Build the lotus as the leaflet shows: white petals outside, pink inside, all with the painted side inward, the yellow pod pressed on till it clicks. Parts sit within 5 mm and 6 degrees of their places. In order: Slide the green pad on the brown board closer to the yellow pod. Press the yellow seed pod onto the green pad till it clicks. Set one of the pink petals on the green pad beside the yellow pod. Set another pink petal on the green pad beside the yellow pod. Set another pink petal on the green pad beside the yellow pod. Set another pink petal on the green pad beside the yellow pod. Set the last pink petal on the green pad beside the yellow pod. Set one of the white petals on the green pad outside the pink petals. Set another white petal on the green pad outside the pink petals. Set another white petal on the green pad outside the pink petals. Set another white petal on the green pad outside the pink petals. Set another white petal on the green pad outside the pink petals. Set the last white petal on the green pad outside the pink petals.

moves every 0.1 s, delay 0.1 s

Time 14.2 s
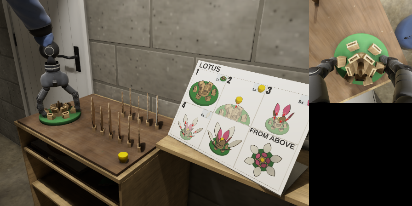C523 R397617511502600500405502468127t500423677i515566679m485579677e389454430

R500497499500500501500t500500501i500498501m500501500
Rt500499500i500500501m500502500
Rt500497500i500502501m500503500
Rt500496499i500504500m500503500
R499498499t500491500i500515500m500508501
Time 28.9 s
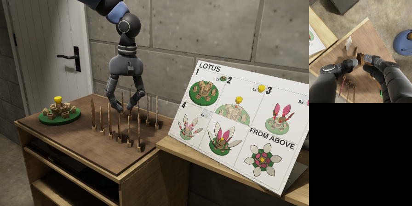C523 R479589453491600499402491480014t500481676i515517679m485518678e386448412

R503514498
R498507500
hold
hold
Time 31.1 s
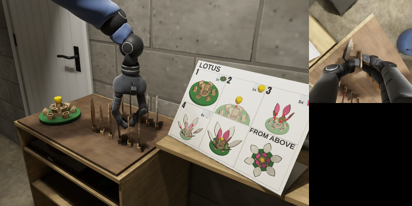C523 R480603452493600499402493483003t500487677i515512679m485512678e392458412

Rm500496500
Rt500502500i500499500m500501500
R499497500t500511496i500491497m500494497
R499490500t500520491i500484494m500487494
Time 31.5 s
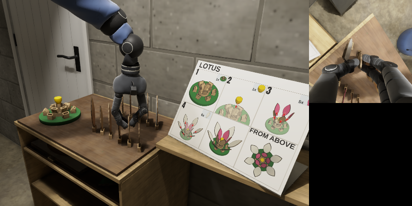C523 R480603452493600499402493483003t500486677i515513678m485509678e392458412

R499480501t500524487i500480491m500481491
R498467502500501500500
R496457505500503500500t500523487i500480491m500482491
R492451515501508499500t500523488i500481491
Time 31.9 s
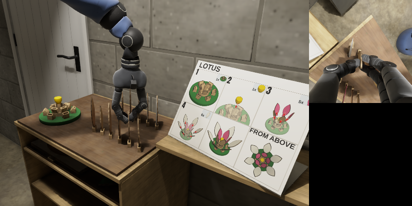C523 R480596453493600499402493483000t500489676i515510678m485508677e389453412

R488449527501515499500e492486498
R479454537502523498500
R472460544503529498500
R462469546505534499500
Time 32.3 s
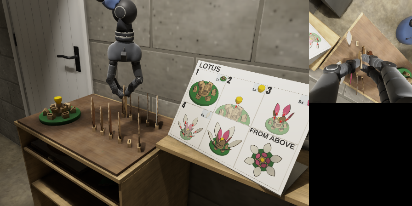C523 R475576463496600502400496504000t500489676i515510678m485508677e384444407

R456477545506536500500
R450485540507538500500
R447491535508538501500
R443496529509537503500
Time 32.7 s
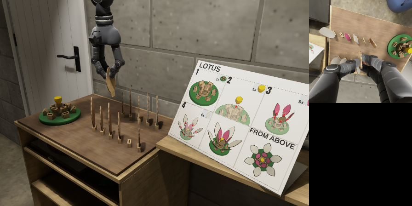C523 R458566482502599510415496552000t500489676i515510678m485508677e382445393

R442500523509535504500
R438506519509535505500
R435510516510535506500
R433514511511533507500
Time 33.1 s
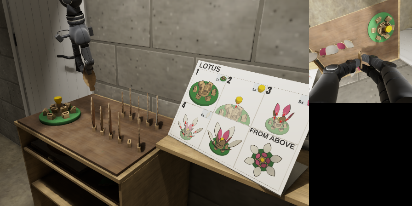C523 R431567493508597522459483590000t500489676i515510678m485508677e383458373

R434517506510531507500
R436521503510528508500
R439526501510526508500
R450529500508520507500
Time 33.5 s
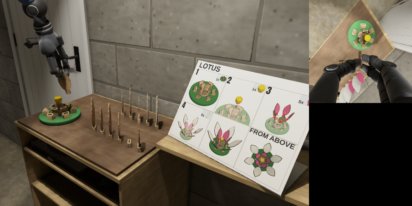C523 R407573496511595531498469595000t500489676i515510678m485508677e383466364

R463529500505514506500
R479525502503508504500
R491520504
R498510503
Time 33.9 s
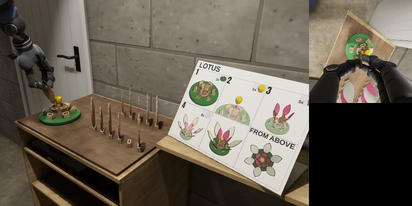C523 R391585496512592536522462590000t500489676i515510678m485508677e385475361

hold
R499498500500500500500
hold
R499499501
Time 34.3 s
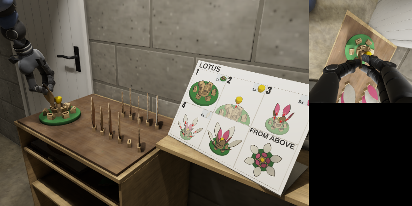C523 R391588497512592537523462590000t500489676i515510678m485508677e386476362

R499500501
R499501500500499500500
R499502500
R499503501
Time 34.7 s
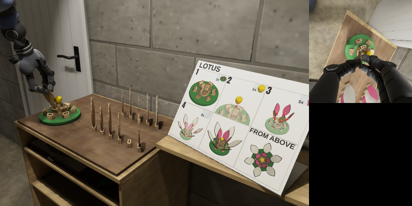C523 R391589497511592537522462590000t500489676i515510678m485508677e386476362

R499504502
R500504502
R500504502
R499503502
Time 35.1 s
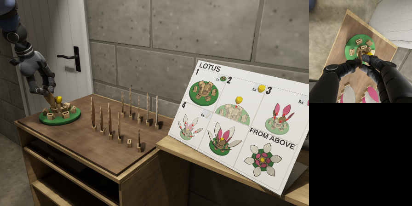C523 R391591498511592537522462590000t500489676i515510678m485508677e387477363

R499503502
R499503502
R499504502
R499504502
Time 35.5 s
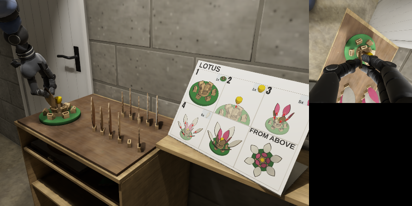C523 R391593498511592537522462590000t500489676i515510678m485508677e388477364

R499504501
R499503501
R499501501
hold
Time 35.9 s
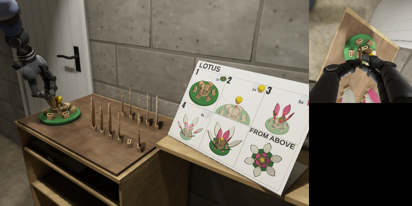C523 R392595499511592537522462590000t500489676i515510678m485508677e388478365

hold
Rt500518491i500484493m500485493
R499498499t500507497i500494498m500494498
Rt500499500i500501500m500501500
Rt500498500i500502500m500502500
R498499500t500498500i500503500m500503500
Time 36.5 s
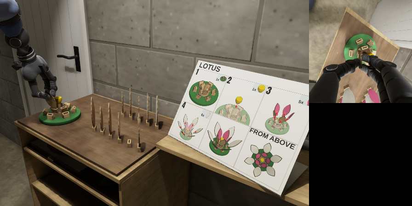C523 R392595499511592537522462590000t500488676i515511678m485509678e388478364

Rt500497500i500504500m500504500
Rt500495500i500505500m500506500
R499497500
R498490497501500499500
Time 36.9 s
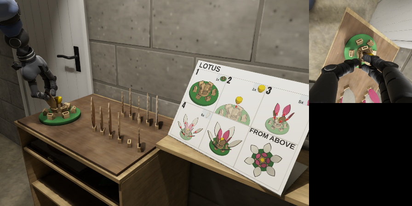C523 R392595499511592537522462590008t500484676i515515678m485514678e388478364

R497482493m500502500e494500488
R495476490e491496485
R497474489500500501500
R505476489497502502500
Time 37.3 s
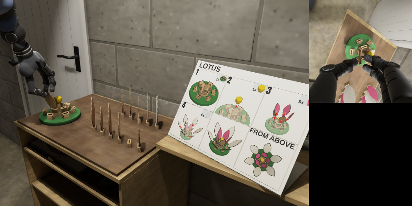C523 R391589496512592538521460589014t500481676i515517678m485517678e385477360

R516481488495504504500
R532487484493509507500
R546490480491514509500
R554492477491518510500
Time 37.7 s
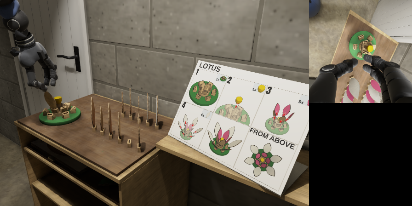C523 R398581490509594531530467590014t500481676i515518678m485518678e382471358

R557495475492520509500e505495514
R558497473494522507500
R557500472496524506500
R557501471497526505500
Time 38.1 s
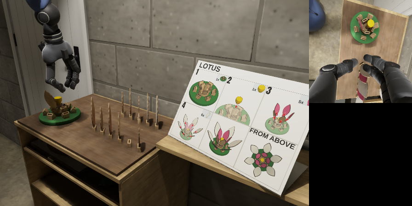C523 R421579479502598520557483580014t500481676i515518678m485518678e382467362

R557503471499528505500
R556505470501530504500
R555508470503531503500
R551510471505530502500
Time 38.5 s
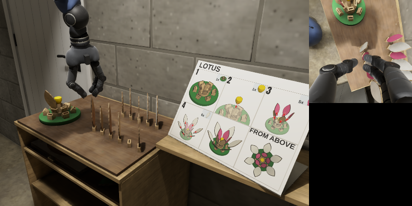C523 R449581465501598518588490546014t500481676i515518678m485518678e384472361

R547513474507528502500
R536516480507523502500
R525518488505517501500
R513517497503510499500
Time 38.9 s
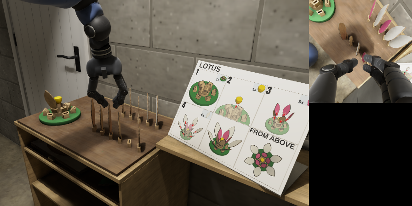C523 R466586456504597525599493513014t500481676i515518678m485518678e385481356

R504513503501504499500
R499507503500501499500
hold
hold
